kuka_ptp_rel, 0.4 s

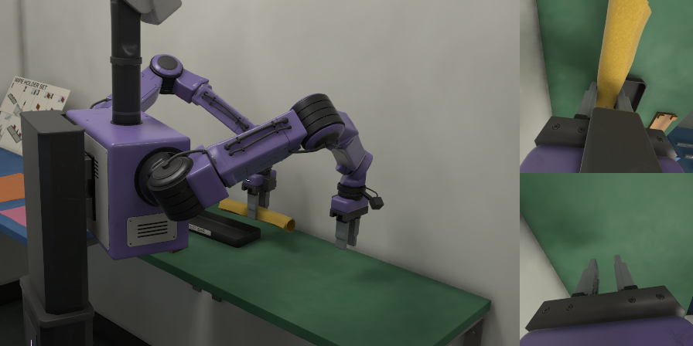R joints 121 17 38 83 -29 -70 -48, 568 -142 96, 0 0 -100, -96 -28 0, 30. L joints 122 34 45 105 -49 -71 4, 489 163 81, 0 0 -100, -94 -34 0, 33. Torso joints 714. Base. Camera -408 -1341 724, 49 82 -29, 87 -50 5

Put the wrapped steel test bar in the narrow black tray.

R: PTP_REL {A1 -0.09, A2 0.04, A3 -0.02, A4 -0.03, A5 -0.05, A6 0.07, A7 -0.07}
L: PTP_REL {A1 9.84, A2 17.76, A3 -10.12, A4 12.06, A5 -7.22, A6 -3.31, A7 -1.33}
L: GRIP(24.1)
